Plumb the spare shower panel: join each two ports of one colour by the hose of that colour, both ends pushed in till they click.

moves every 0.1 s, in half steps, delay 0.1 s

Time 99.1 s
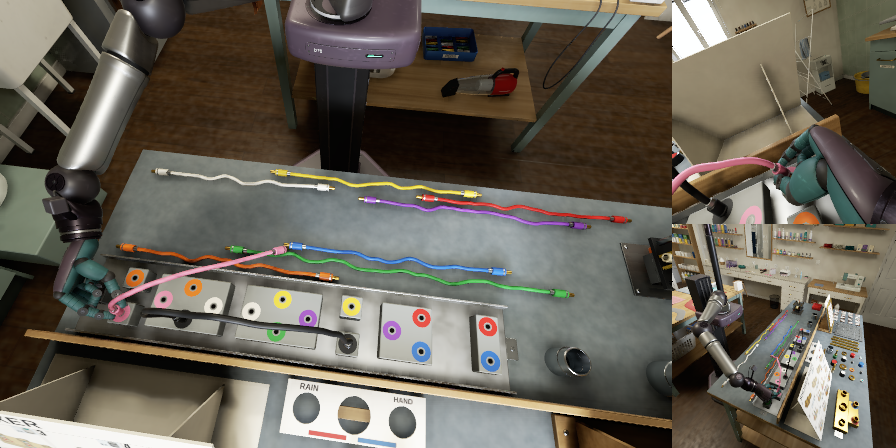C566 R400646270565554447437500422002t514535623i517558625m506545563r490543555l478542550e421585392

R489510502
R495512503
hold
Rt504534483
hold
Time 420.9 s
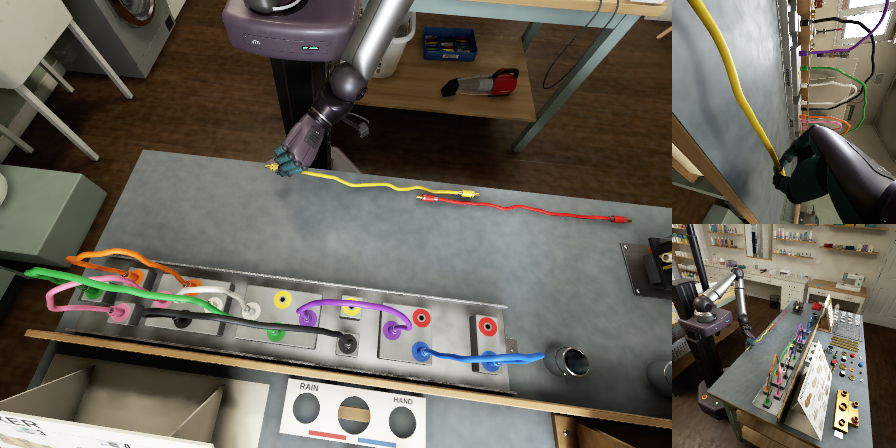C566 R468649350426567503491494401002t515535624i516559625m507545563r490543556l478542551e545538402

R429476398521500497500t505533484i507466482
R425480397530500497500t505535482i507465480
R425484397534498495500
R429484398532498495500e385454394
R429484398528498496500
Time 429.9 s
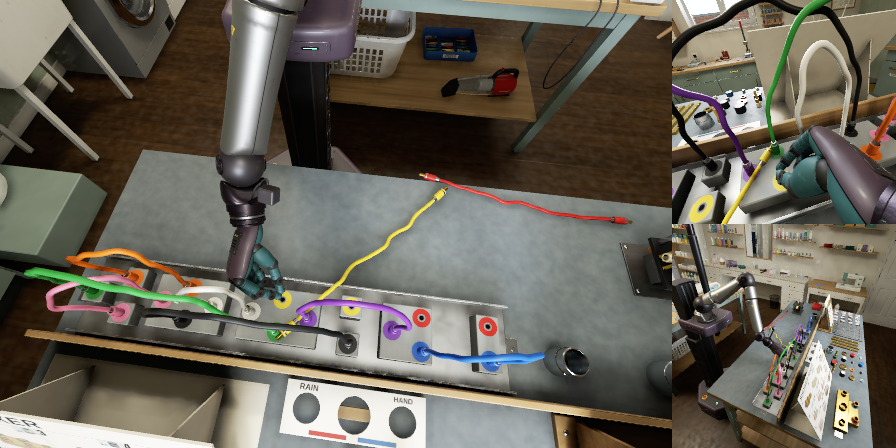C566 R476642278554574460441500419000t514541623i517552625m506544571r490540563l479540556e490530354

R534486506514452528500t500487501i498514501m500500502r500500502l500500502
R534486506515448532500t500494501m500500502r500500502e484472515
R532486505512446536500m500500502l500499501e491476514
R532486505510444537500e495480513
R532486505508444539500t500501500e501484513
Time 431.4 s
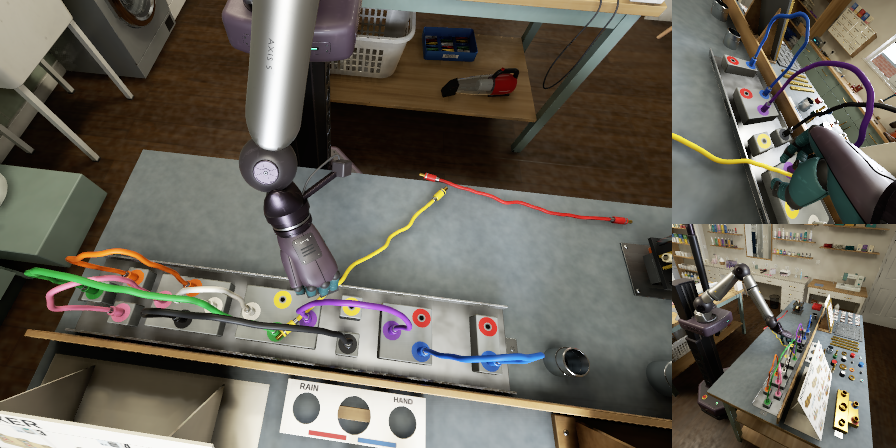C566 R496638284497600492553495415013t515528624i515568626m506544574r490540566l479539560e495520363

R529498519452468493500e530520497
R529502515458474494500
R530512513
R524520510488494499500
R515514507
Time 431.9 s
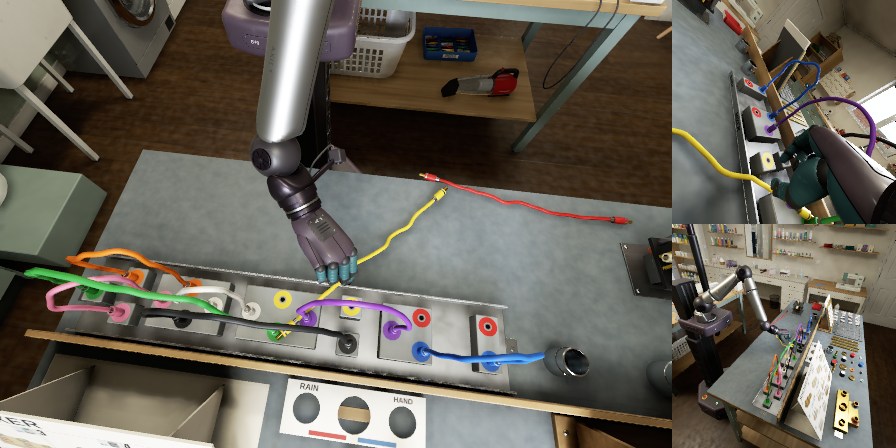C566 R503638286504594465567472432013t515528624i515568626m506544574r490540566l479539560e501523363

R505506505
hold
hold
R500520502
R500540502
R500554502
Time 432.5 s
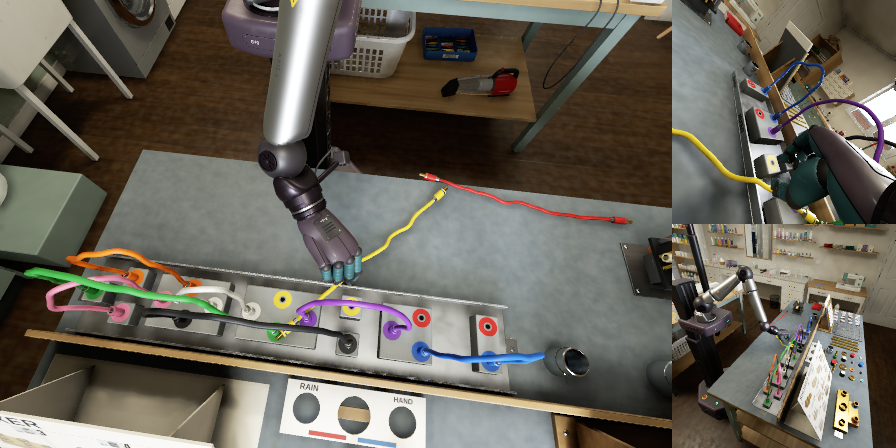C566 R505641286504593465567471432013t515528624i515568626m506544574r490540566l479539560e503525362

R498550502
R498532502
hold
R500502502
hold
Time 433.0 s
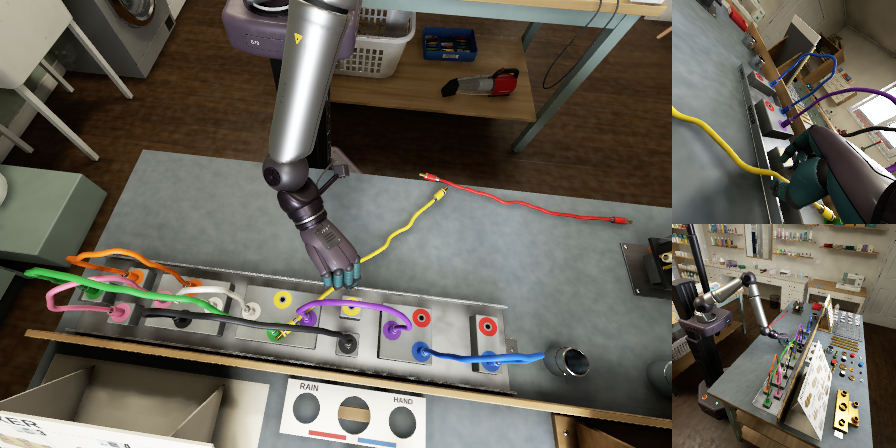C566 R505650286504593465567471432013t515528624i515568626m506544574r490540566l479539560e504532358

hold
R498500502
R498504502
R498506502
R498508502
R498508502
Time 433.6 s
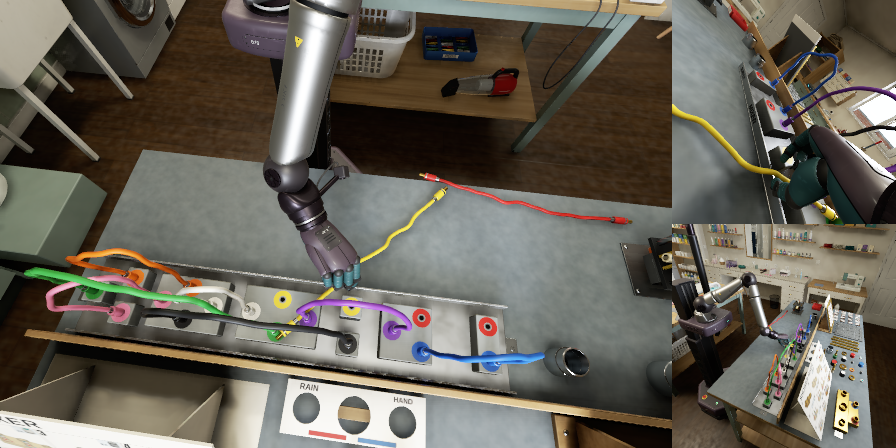C566 R505651286504593465567471432013t515528624i515568626m506544574r490540566l479539560e504533358

R500508502
R499508504
R499508504
R498506502
R498504502
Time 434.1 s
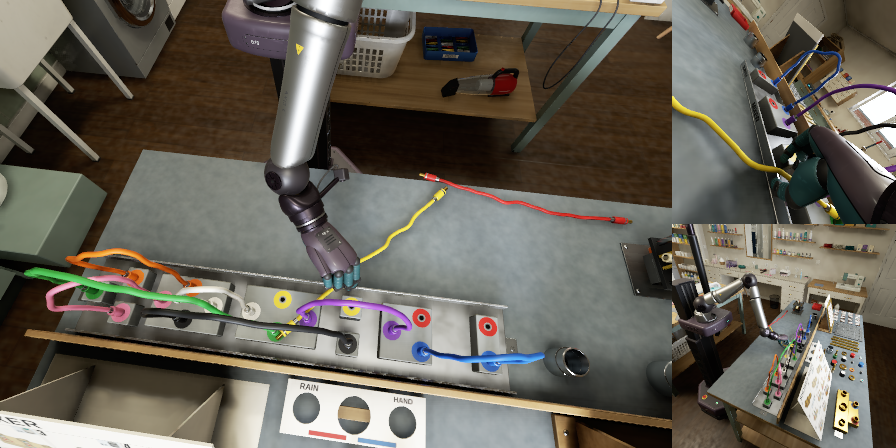C566 R505653286504593465567471432013t515528624i515568626m506544574r490540566l479539560e505535357

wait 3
Rt500503500i500497500
hold
Ri500497500
Rt500503500i500496500
hold
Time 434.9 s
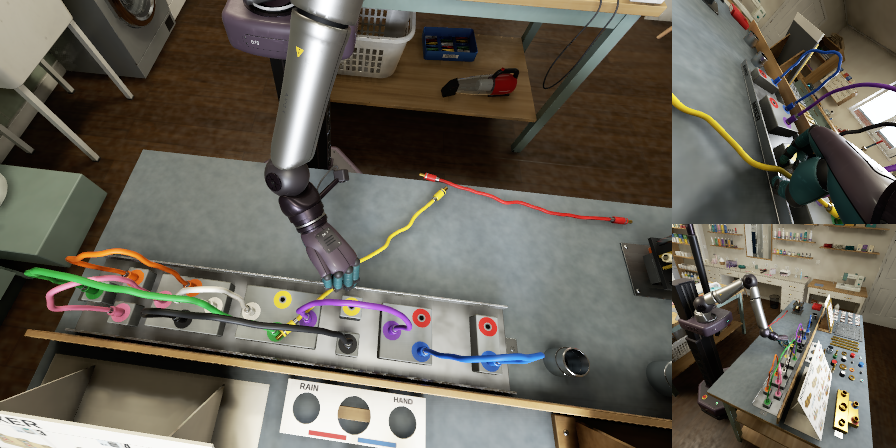C566 R505653286504593465567471432009t515531624i516565626m506544574r490540566l479539560e505536356

Rt500503500i500496500
Ri500496500
Rt499503500i500496500
Ri500496500
Rt500503500i501496500
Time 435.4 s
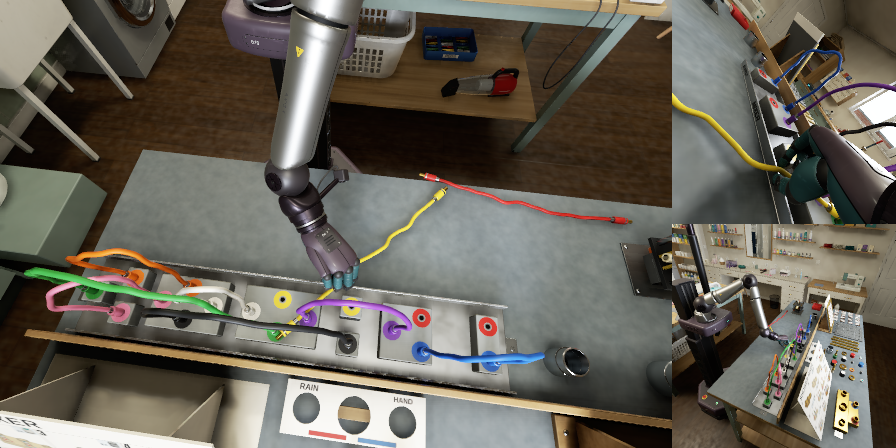C566 R505653286504593465567471432002t515534624i516559626m506544574r490540566l479539560e505536356

Rt500503500i500496500
Rt500503500i500495500
Rt500504500i501494499
Rt500506500i501493499
Ri501492498
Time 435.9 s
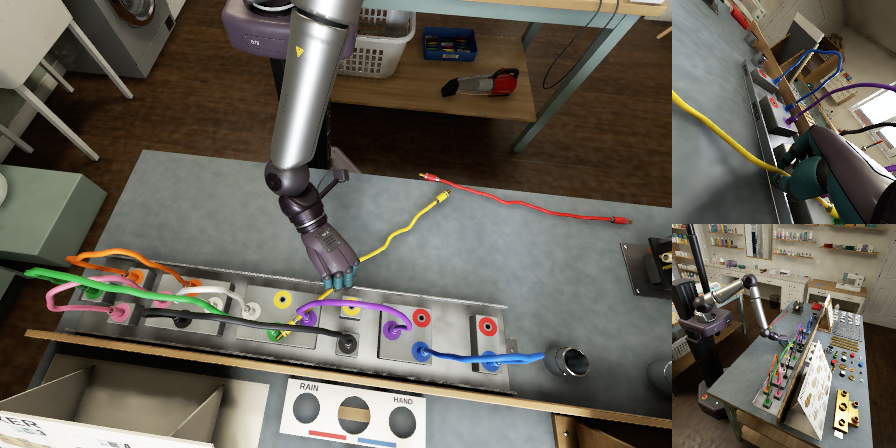C566 R505653286504593465567471432000t515535625i516556627m506544574r490540566l479539560e505536356

Rt500507498i501490497
Rt502519493i504477492m500500497r500500498l500501498
Rt503529487i506467485r500500497l501500497
Rt503532486i507466483m500500497l501501497
Rm500500497r500500497l501501497
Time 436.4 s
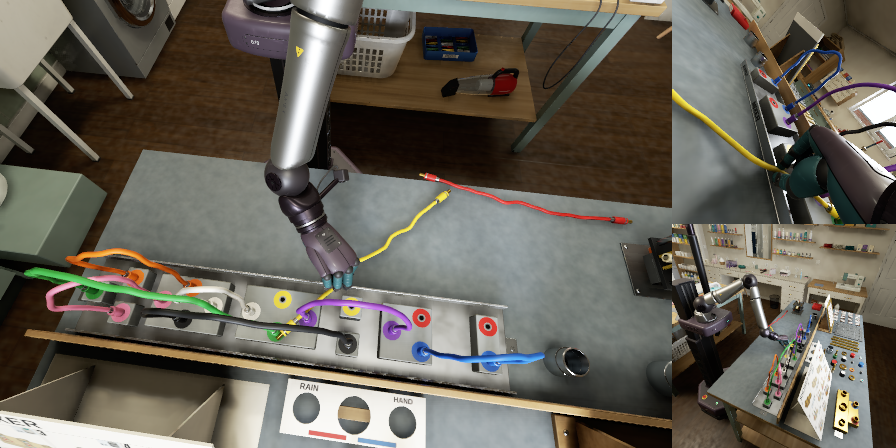C566 R505653286504593465567471432000t516536625i516554626m506544572r491540564l479539557e505536356

Rm500500497r500500497
Rm500500497l500500498
Rm500500497r500500497l500500498
Rm500500497l500500498
Rm500500497r499500497l500501498
Rm500500497r499501498l500501498
hold
Rm500501498r500501499
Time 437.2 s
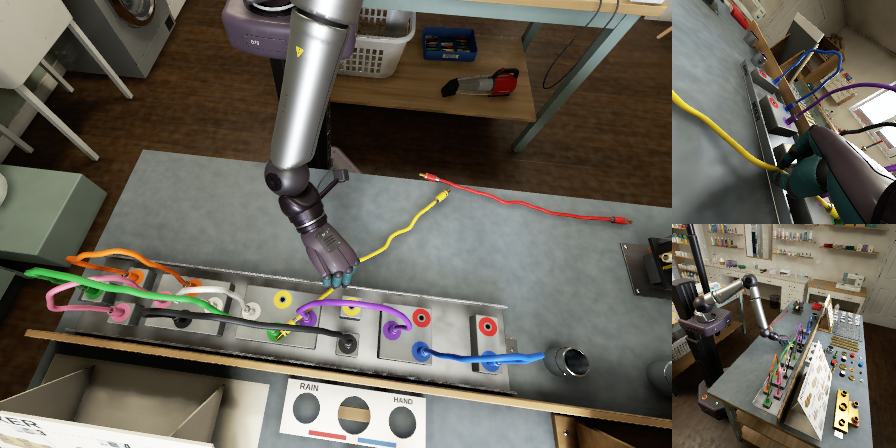C566 R505653286504593465567471432000t516537625i516554626m506544564r490541558l479541552e505536356

R500484502r500501499l500501499
R500460502
R487434511r500501499e491448529
R469418528r500501499e483432537
R446426549503502503500e477430540
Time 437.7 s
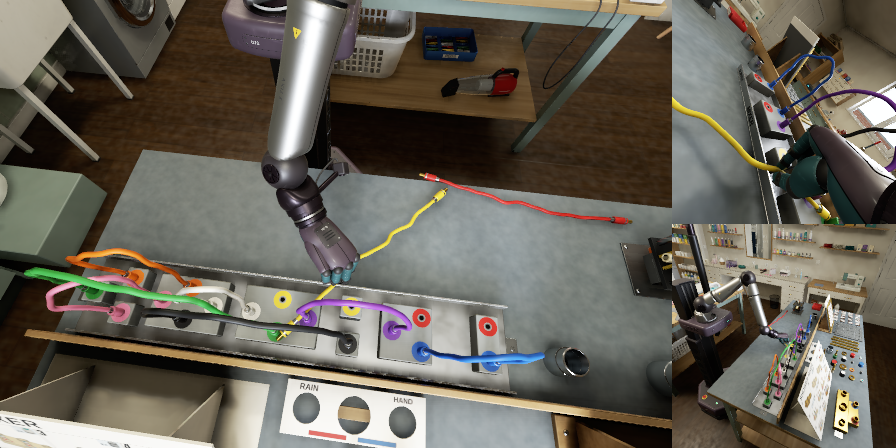C566 R504646287504593464567471432000t516537625i516554626m506545563r490542556l478542551e504531359

R423454568510510509500r500501499e477438536
R412480578519516515500e482448535
R410494578526522520500
R417496573528526521500
R420498570528530521500
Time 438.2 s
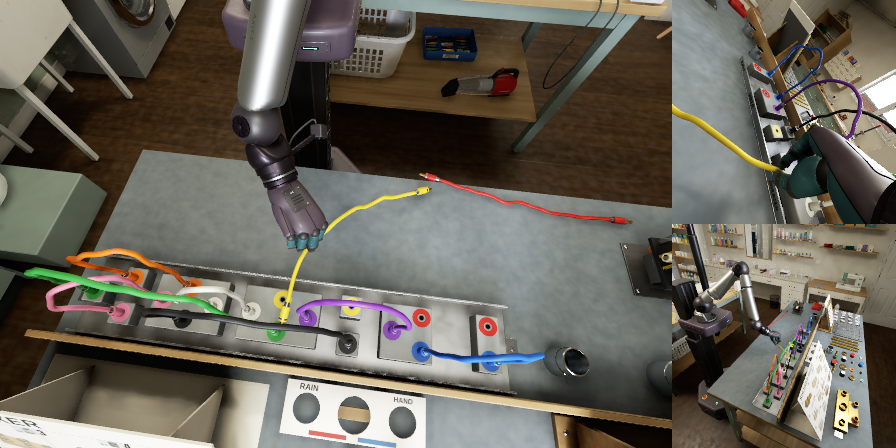C566 R487639302493597475562485423000t516537625i516554626m506545563r490543556l478542551e500518367

R425498569523534516500
R423498566514538509500
R423506566505542503500e514496511
R425518567502544500500e524516495
R438544557500544500500
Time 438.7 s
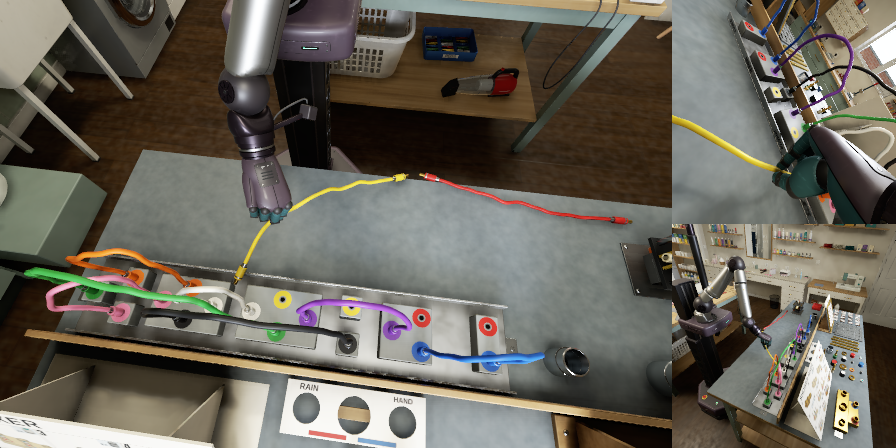C566 R470639317481598491539500408000t516537625i516554626m506545563r490543556l478542551e498511373

R459574536500542500500
R478588517500532500500
R490578506
R497560503
R499544504
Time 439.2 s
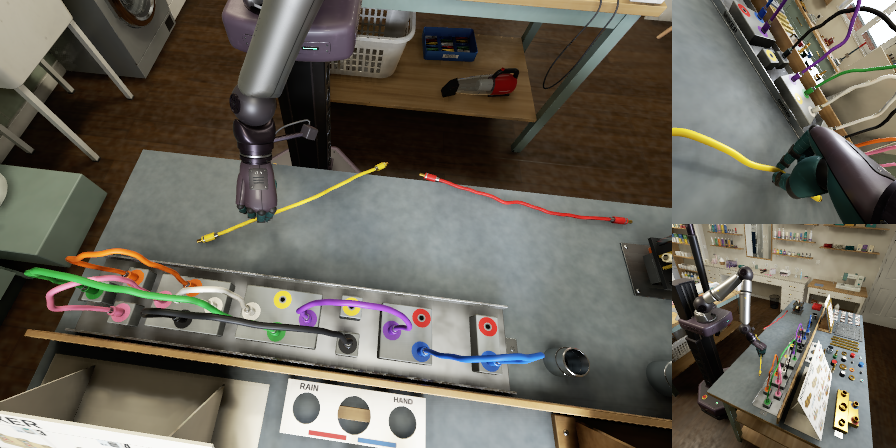C566 R463655322480598497516500401000t516537625i516554626m506545563r490543556l478542551e507526364

R499530504
hold
hold
hold
hold
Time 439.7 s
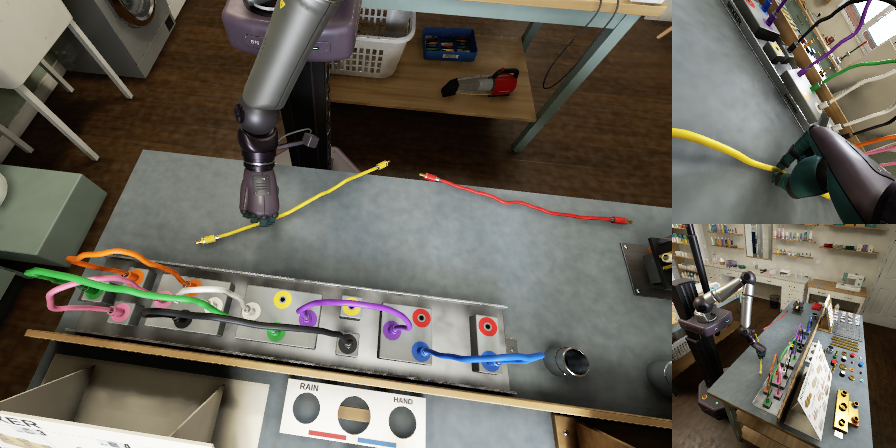C566 R463659323479598496516500401000t516537625i516554626m506545563r490543556l478542551e509533360

R498476502
R498450502e491450529
R498422502t502528488i506470486
R500408502t501520492i504478491
R500402502t500516494i503482493
R498400502
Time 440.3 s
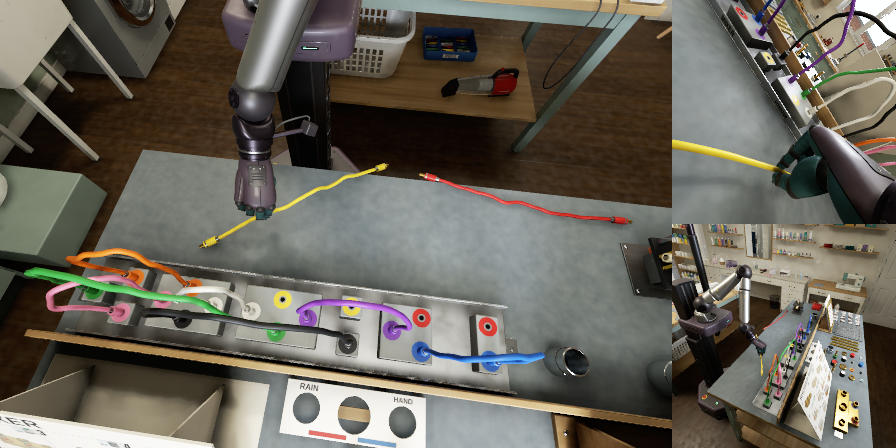C566 R463649323479598496516500401000t516536625i516554626m506545563r490543556l478542551e506521367

R497400503
R497400503
R498412502t501519493i504479491
R498428502t502522492i505476490
R498456502t502525490i505473488
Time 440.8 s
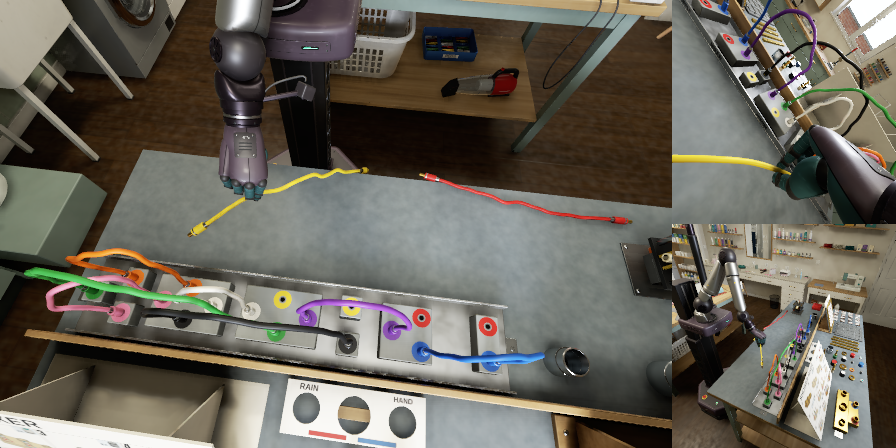C566 R463627323479598496516500401000t516536625i516554626m506545563r490543556l478542551e493500386

R498478502t502527488i506471486
Rt503530487i507468484
Rt503532486i507467483
hold
hold
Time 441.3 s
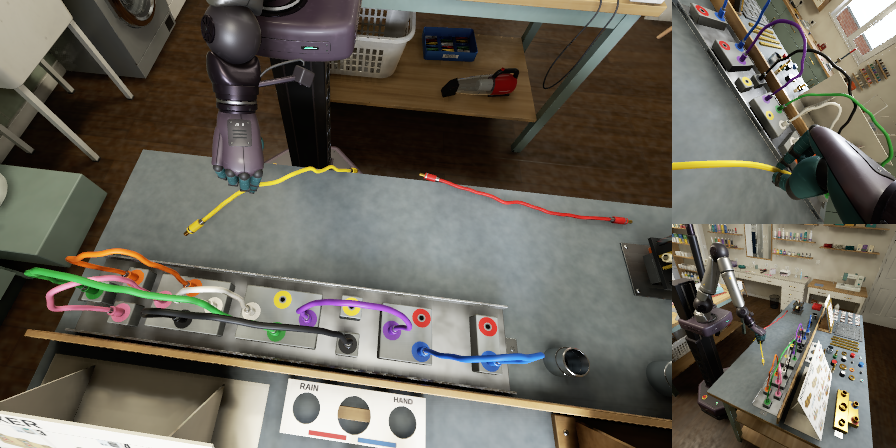C566 R463622323479598497516500401000t516536625i516554626m506545563r490543556l478542551e488496391

hold
hold
Rt503531486
hold
hold
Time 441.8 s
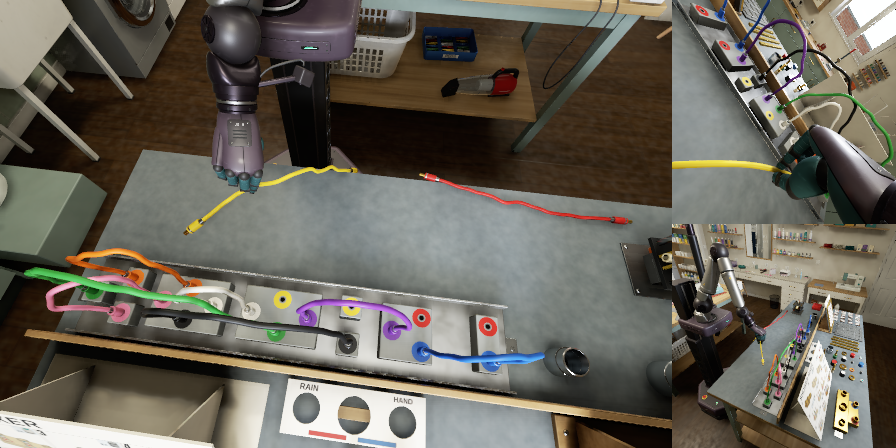C566 R463622322479598497516500401000t516537625i516554626m506545563r490543556l478542551e488496391

hold
hold
R500476502
R500456502
R500440502
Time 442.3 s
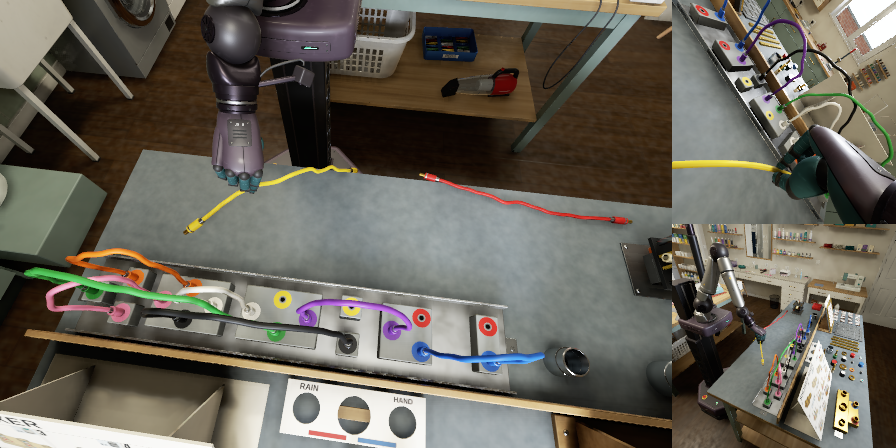C566 R463621323479598497516500401000t516536625i516554626m506545563r490543556l478542551e488496392

R499438504500500498500
R500438502500502498500
R500438498500510500500
R505440497500516502500e448486556
R515450497500522502500e477492540
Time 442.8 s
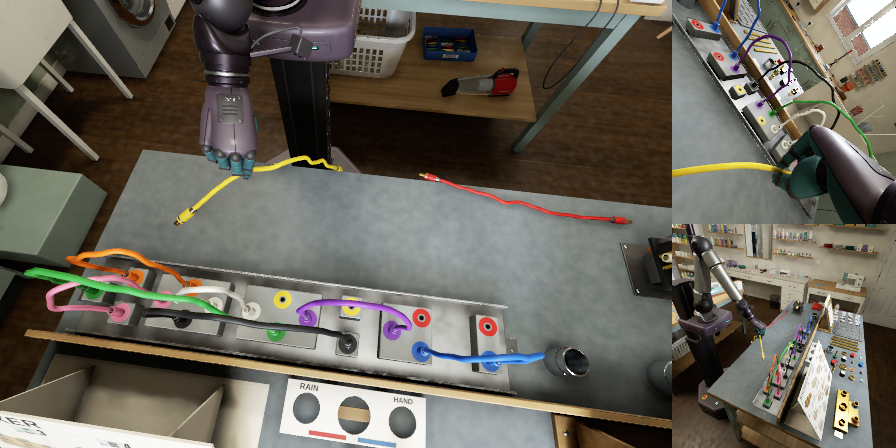C566 R463609322480598497514500401000t516536625i516554626m506545563r490543556l478542551e472489406

R524464495500526500500
R528476492500528500500
R530486493500530500500
R530492493500530500500
R531494491500530500500
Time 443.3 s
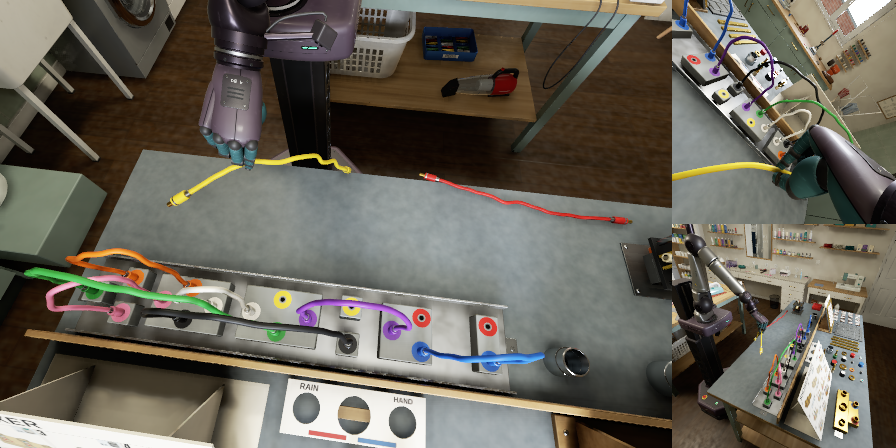C566 R468601321479598501495500400000t516536625i516554626m506545563r490543556l478542551e470488411

R533496491500530500500
R533496491500530500500
R535498492500530500500
R535498492500528500500
R535498490500526500500
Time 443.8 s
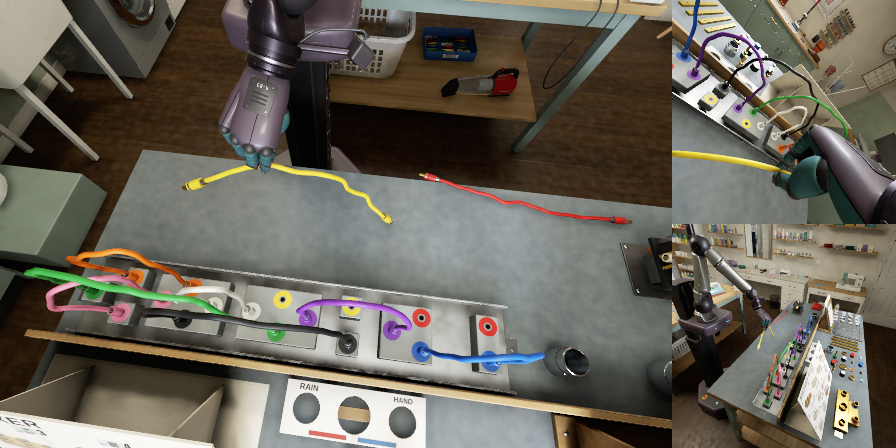C566 R475600319480598506473500404000t516536625i516554626m506545563r490543556l478542551e474489406

R530496493500520500500
R519498496500512500500
hold
hold
hold
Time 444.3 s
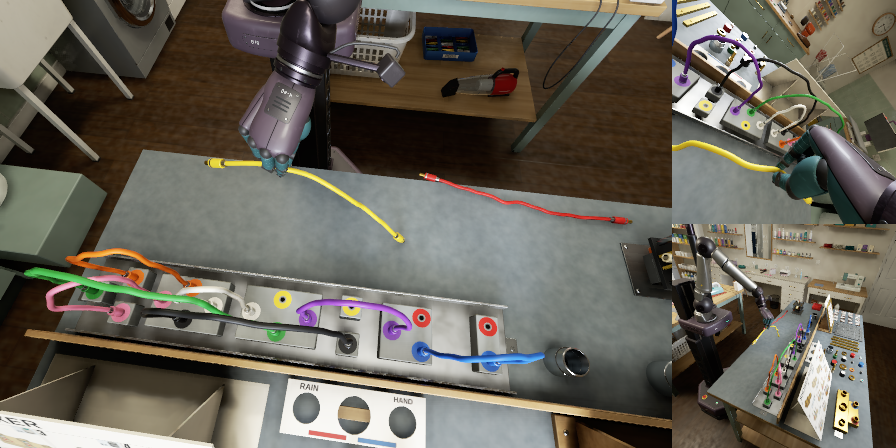C566 R481600317481598509460500408000t516537625i516554626m506545563r490543556l478542551e477490402

hold
hold
hold
hold
hold
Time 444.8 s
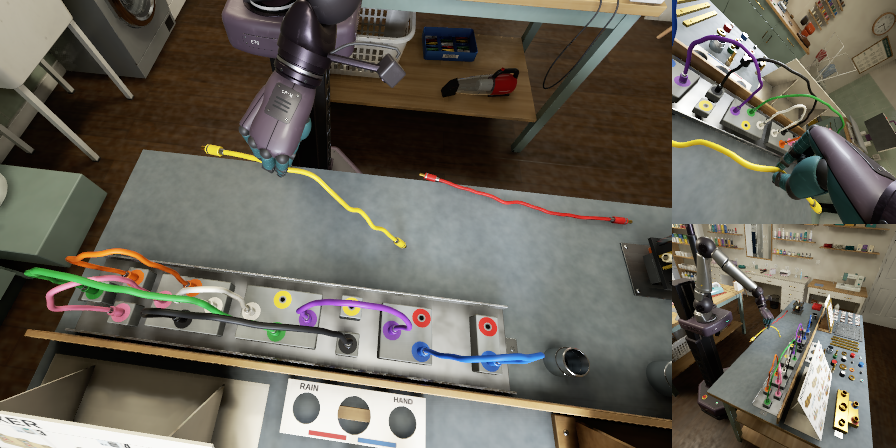C566 R481600317481598509460500408000t516537625i516554626m506545563r490543556l478542551e477490402

hold
hold
hold
hold
hold
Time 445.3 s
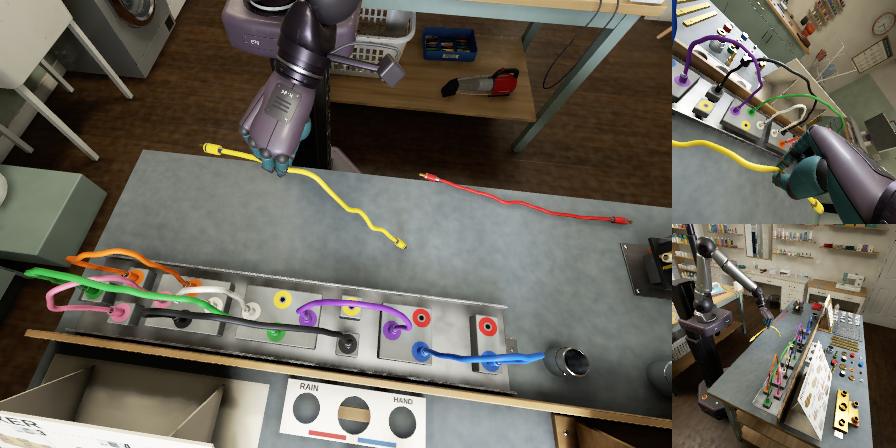C566 R481600317481598509460500408000t516537625i516554626m506545563r490543556l478542551e477490402

hold
R501522506498494500500
R501546513498488500500
R496572516500478500500
R488582516500474500500t502528488i506470486
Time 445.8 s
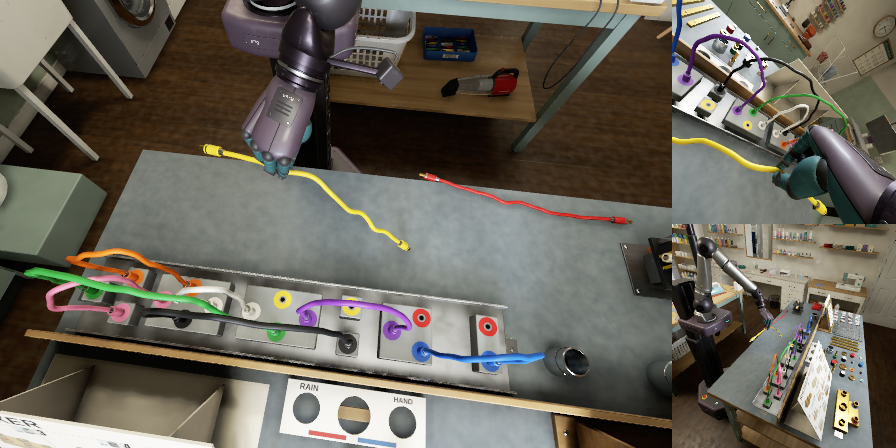C566 R481604318480598507463500407000t516537625i516554626m506545563r490543556l478542551e478491400

R476588515500476500500t501520493i504478491
R466588515500482498500t501518494i504480493
R460586513t501521493i504478491
R458584511t502524491i505475489
R457584509t501522492i504477491
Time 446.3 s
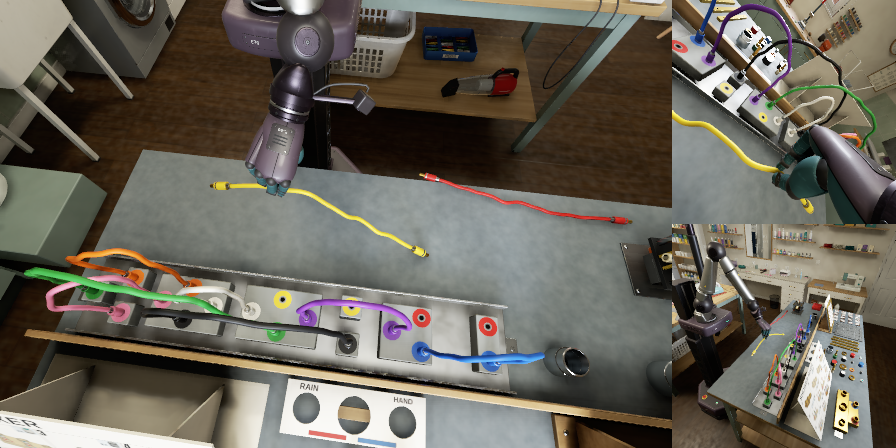C566 R477622320480598505477500403000t516536625i516554626m506545563r490543556l478542551e483495390

R457584509t501517494i503482493
R461586508
R466588506
R472588506i492486494
R476586505
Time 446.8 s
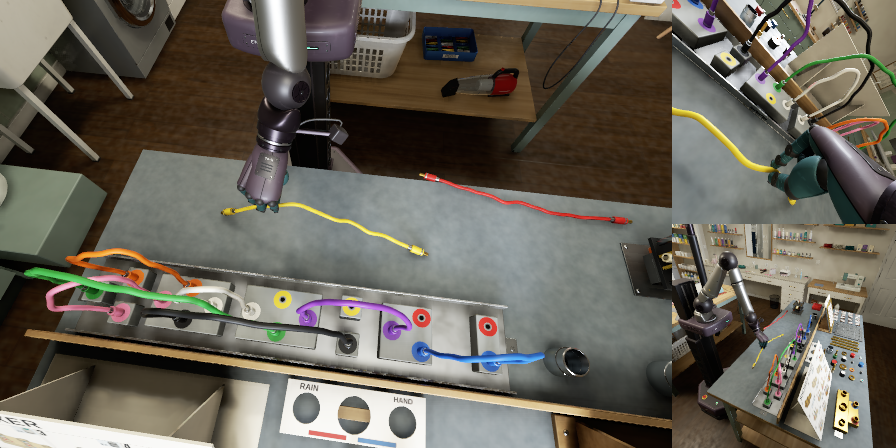C566 R468641321480598505477500403000t522534626i526551626m506545563r490543556l478542551e481506372

R483572504i496484494
R487558503e459554447
R493544503e466542461
R495534503
R498520502
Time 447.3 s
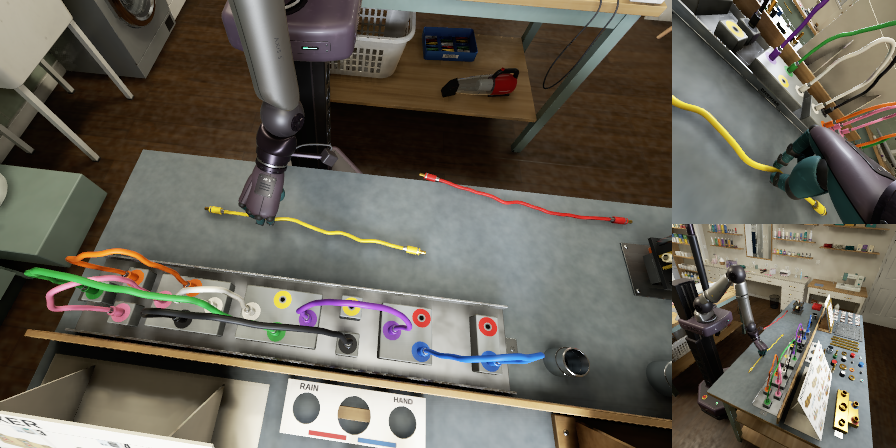C566 R464657322480598505477500403000t519535625i523553627m506545563r490543556l478542551e473519358

hold
Rt498520493i497482492
Rt498522492i497479491
Rt499525491i499476489
Rt502527489i505472487
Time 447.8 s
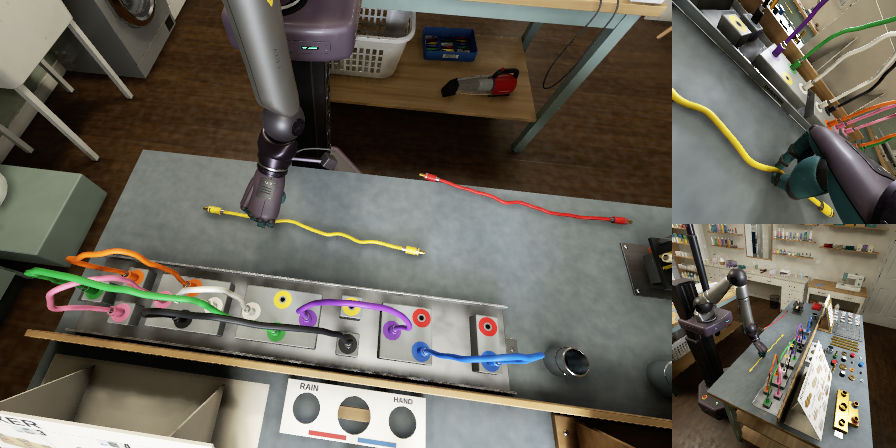C566 R464659322480598504478500403000t516536625i517554626m506545563r490543556l478542551e471521356

Rt502528488i504471486
Rt502531486i505469484
R498498502t503532486i506468484
hold
hold
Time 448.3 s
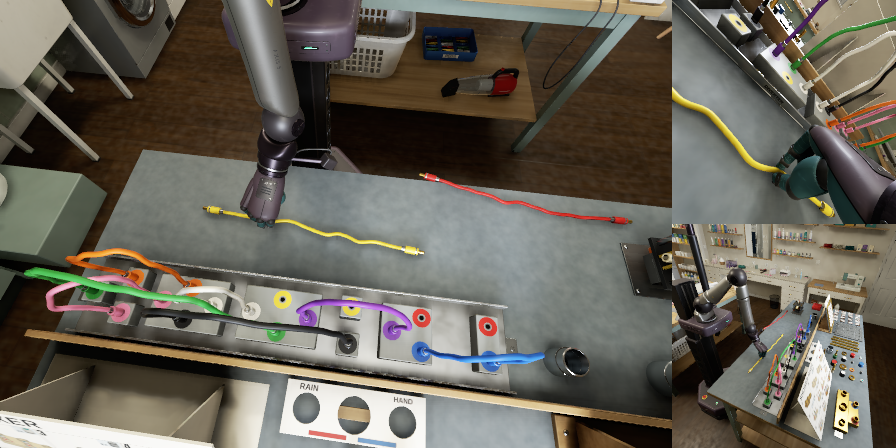C566 R464659322480598505477500403000t516536625i517554626m506545563r490543556l478542551e471521357

hold
hold
Rt502526489i505474488m500500501r500500501l500499501
Rt500510496i501492496m500499505r500499504
Rt500493499i499510499m500498508r500498508l501497506
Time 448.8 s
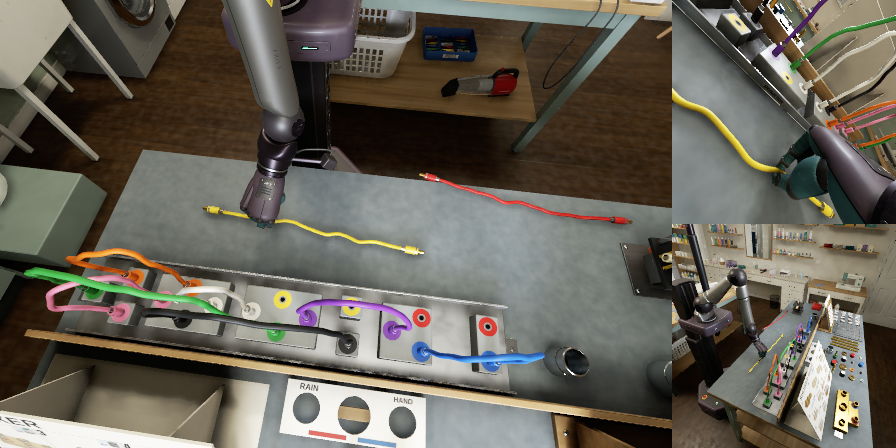C566 R464659321480598505477500403000t515536625i516554626m506545563r490543556l478541551e471521357

Rt500489500i499514499m500500506r500498505l501498505
R500500502t500487500i499514498m500500503
Rt500492500i499509500m500500502r500500502l500500502
Rt500498500i500503500m500500502l500500502
Ri500499501m500500502r500500502
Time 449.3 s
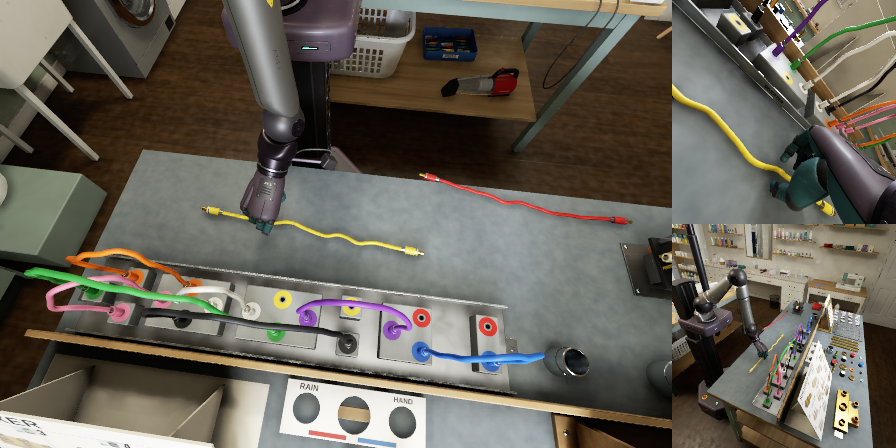C566 R464659321480598505477500403017t515525624i515570625m506544571r490541563l479539557e471521356

Rm500500502r500500502l500500502
Rm500500502
R498482508m500500502r500500502
R499460512
R500428518
R500402525e515412586
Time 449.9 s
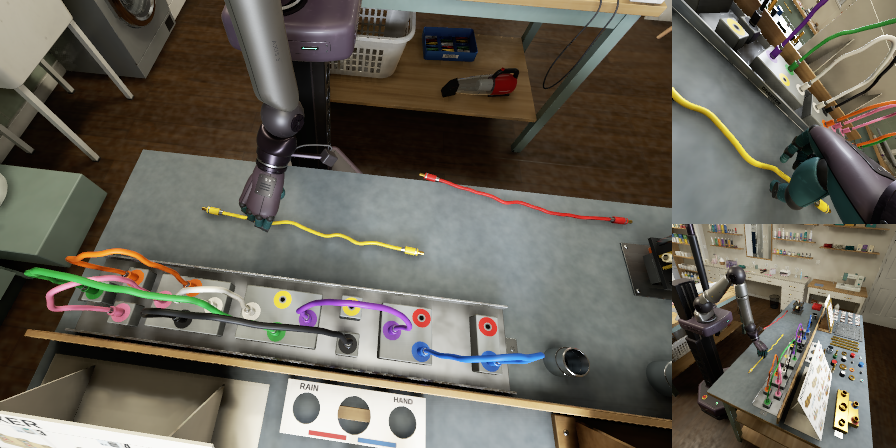C566 R464655322480598505477500403016t515525625i515568626m506543574r490541566l478539559e471519358

R500384529e522400610
R501374531
R502372529
R500372525
R501372521
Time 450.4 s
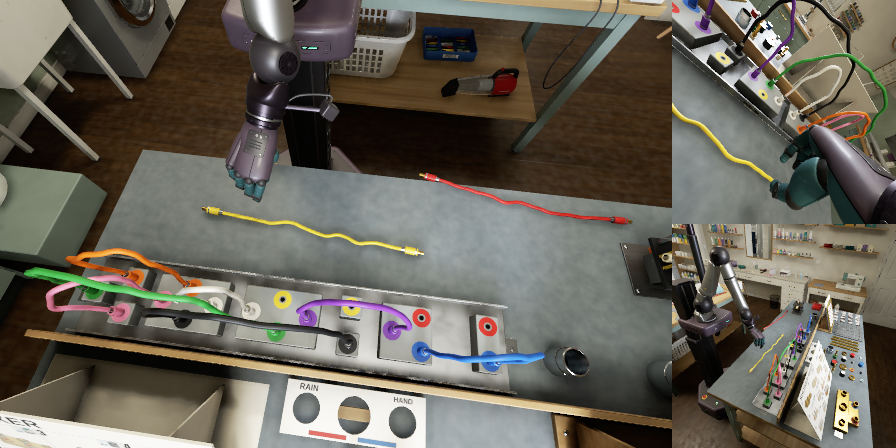C566 R465630328480598504477500403015t515525625i515568626m506543574r490541566l478539559e475498382

R501372515
R502370511
R499370506
R501374506
R499380504
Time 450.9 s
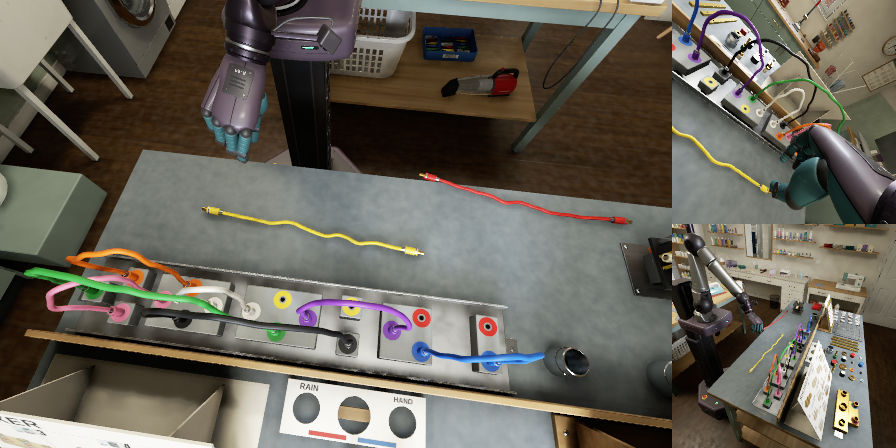C566 R465602330480598504477499403015t515525625i515568626m506543574r490541566l478539559e472487414

R501396504
R502418502
R500448502
R498474502
hold
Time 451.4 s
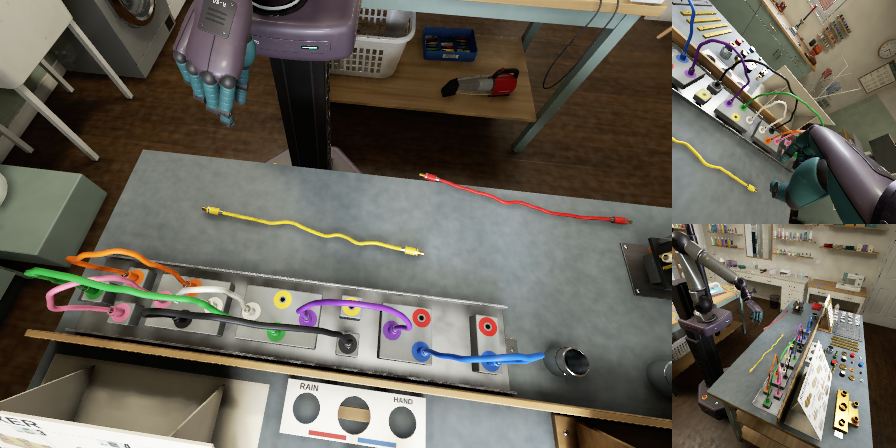C566 R465583331480598504477500403015t515525625i515568626m506543574r490541566l478539559e467486431

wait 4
R498500502
hold
hold
R498500502
R496502501
R490506500502500500500
R484510500504502501500
R476516499504504501500
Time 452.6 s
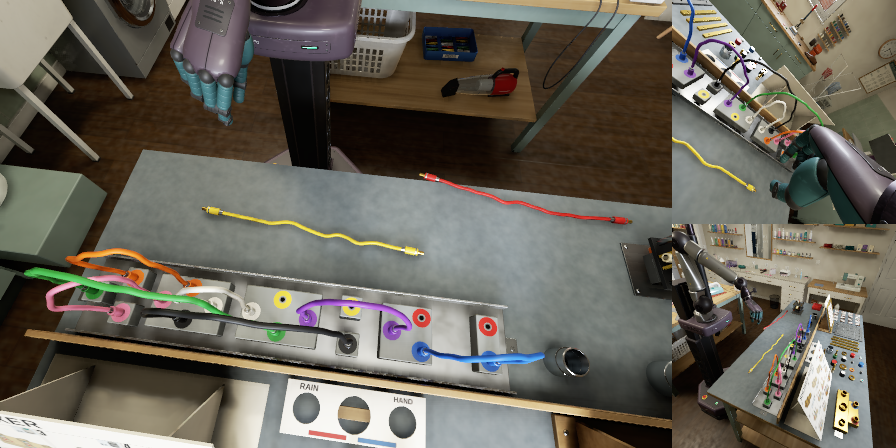C566 R465583330480598505477500403015t515525625i515568626m506543574r490541566l478539559e467486431

R467522499506506501500
R459526499507508504500
R452528501509510504500
R444532504511512507500e515502462
R435532506510512509500e522502458
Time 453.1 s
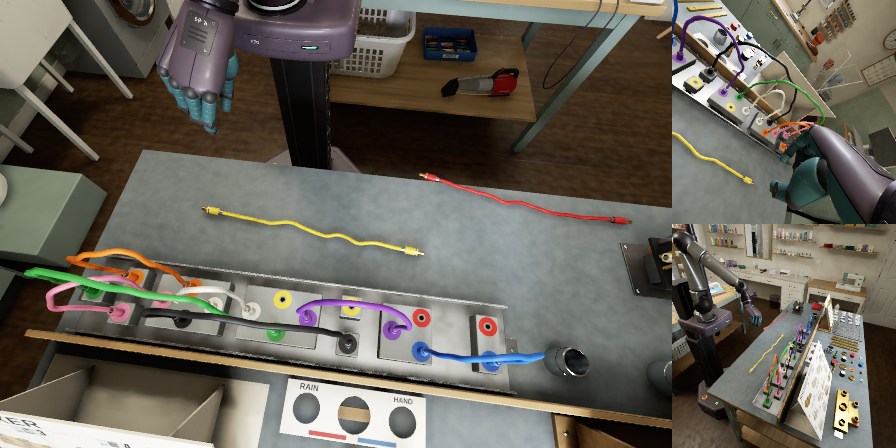C566 R458588330478597511473505404015t515525625i515568626m506543574r490541566l478539559e469486425

R429532506512512511500e529504455
R420528508511514513500e535506453
R415522511511514517500e539508456
R412512515508514518500e545508457
R414502517507514522500e552510461
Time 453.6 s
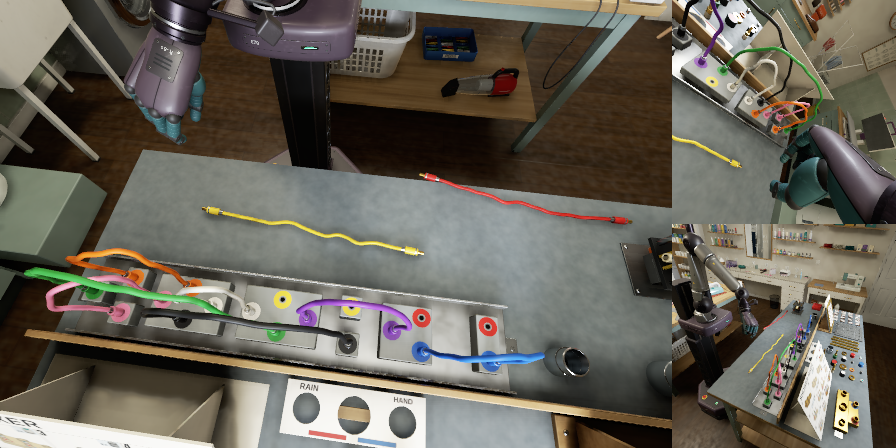C566 R442594332473594522463510408015t515525625i515568626m506543574r490541566l478539559e475487416

R424496517509510525500e562514463
R447496517510502527500e573520468
R475496513510492527500e584524474
R500496510510486527500e591528486
R513490507508482527500e593530497
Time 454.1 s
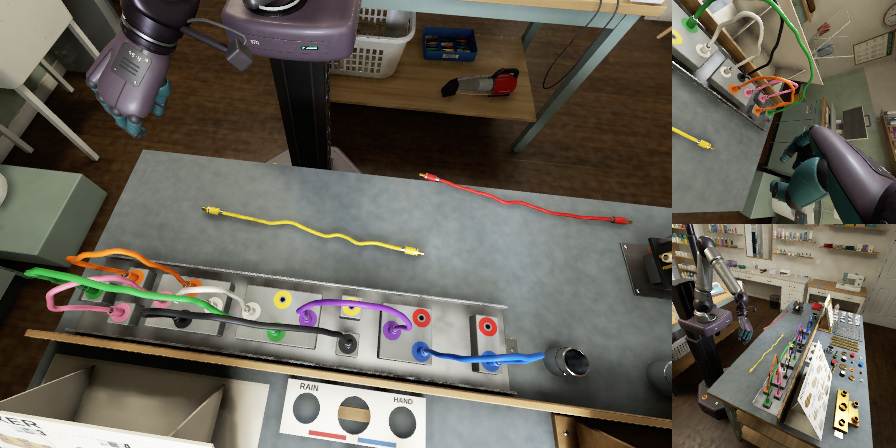C566 R428594335458586529457509410015t515525625i515568626m506543574r490541566l478539559e488490408

R518484504507480524500e590530508
R520478503503480523500e584530517
R518472500501482523500e577530524
R518470500497484520500e569530528
R517468498498486518500e559528530
